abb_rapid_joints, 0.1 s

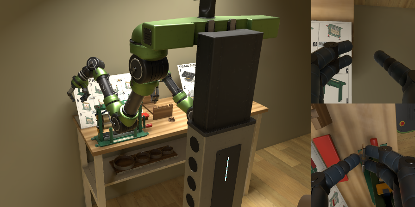R joints -28 20 116 -22 -103 -154, 520 -24 185, -4 1 -100, -99 15 4, 5, tips 0 -13 145, 12 10 146, -12 8 147. L joints 10 26 110 -43 -102 -117, 609 402 231, 32 11 -94, 0 99 12, 30, tips 0 24 146, 12 -23 147, -12 -23 147. Torso joints 611. Base. Camera -869 689 840, 81 -43 -40, -46 -89 1
T_ROB_R: MoveAbsJ [-28.5,19.7,116.2,-22.0,-103.0,-154.4], vmax, fine, tool0;
T_ROB_R: g_MoveTo 4.8;
T_ROB_R: Set_thumb [0.0,-13.0,144.5];
T_ROB_R: Set_index [11.5,10.3,146.0];
T_ROB_R: Set_middle [-11.5,7.6,146.6];
T_ROB_L: MoveAbsJ [10.4,26.0,110.3,-43.2,-102.1,-117.3], vmax, fine, tool0;
T_ROB_L: g_MoveTo 29.5;
T_ROB_L: Set_thumb [0.0,23.8,145.7];
T_ROB_L: Set_index [11.5,-22.9,146.6];
T_ROB_L: Set_middle [-11.5,-22.7,146.7];
Set_torso [611.5];
Set_base [0.0,0.0,0.0];

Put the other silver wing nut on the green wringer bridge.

T_ROB_R: MoveAbsJ [-28.6,19.9,116.1,-22.1,-103.2,-154.3], vmax, fine, tool0;
T_ROB_R: g_MoveTo 0.0;
T_ROB_R: Set_thumb [0.0,-7.7,142.7];
T_ROB_R: Set_index [11.5,5.4,144.0];
T_ROB_R: Set_middle [-11.5,2.4,144.3];
T_ROB_L: g_MoveTo 29.3;
T_ROB_L: Set_index [11.5,-23.3,146.5];
T_ROB_L: Set_middle [-11.5,-22.3,146.6];
